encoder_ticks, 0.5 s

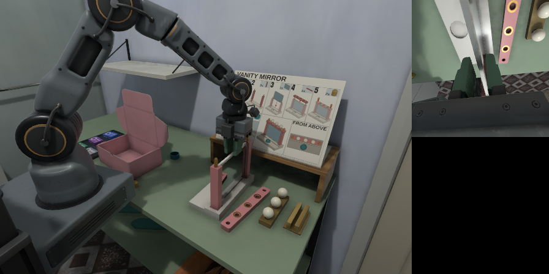R joints 50 29 103 0 49 142, 357 -350 184, 0 0 -100, -21 -98 0, 19. Torso joints 525. Base. Camera -261 -525 523, 83 36 -42, 39 -92 -1
2614,2374,3214,2049,2603,3665,19,525,0,0,2048

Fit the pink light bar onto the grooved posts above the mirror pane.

2643,2381,3166,2047,2650,3643,49,525,0,0,2048
